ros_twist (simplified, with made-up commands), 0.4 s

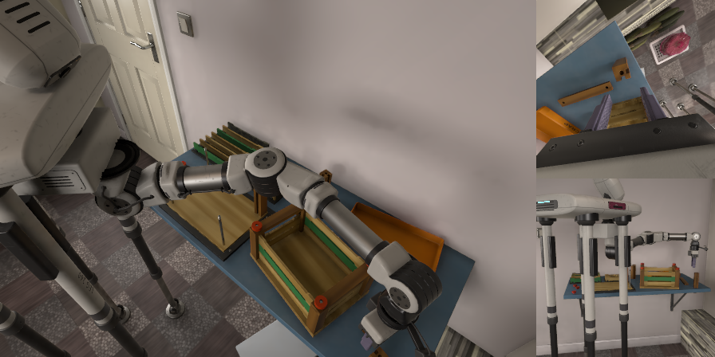R 802 -328 172, -1 0 -100, -89 -45 1, 50. Base. Camera 551 -547 873, 5 71 -70, 100 -7 1

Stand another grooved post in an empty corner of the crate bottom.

twist: {linear: {x: 0.027, y: -0.058, z: -0.066}, angular: {x: 0.00, y: -0.01, z: 0.10}}
gripper: {position: 0.050}
cmd_vel: {linear: {x: 0.000, y: 0.000}, angular: {z: 0.000}}
